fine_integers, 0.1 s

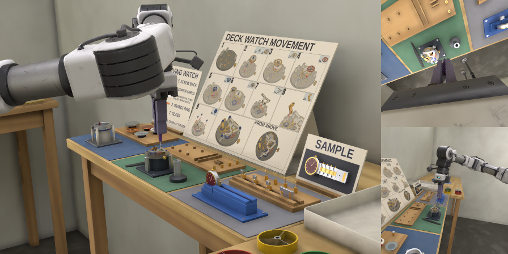R 654 141 952, -1 0 -100, 9 -100 0, 8. Base. Camera 369 -1132 1281, 26 93 -25, 96 -28 -5
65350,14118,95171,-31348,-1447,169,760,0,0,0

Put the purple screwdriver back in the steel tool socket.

66472,12213,94951,-31428,1021,80,36,4,1,0
